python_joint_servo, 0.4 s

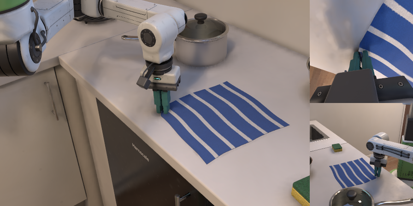R joints -7 85 96 123 -83 -87 -111, 527 -274 13, 0 0 -100, -10 -99 0, 9. Torso joints 400. Camera -340 -459 644, 80 19 -57, 18 -98 -8
arm.servo_j([-0.120, 1.492, 1.679, 2.155, -1.445, -1.520, -1.941])
arm.gripper.move(0.009)
torso.move(0.400)

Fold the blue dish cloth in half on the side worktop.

arm.servo_j([-0.106, 1.486, 1.685, 2.140, -1.438, -1.518, -1.940])
arm.gripper.move(0.002)
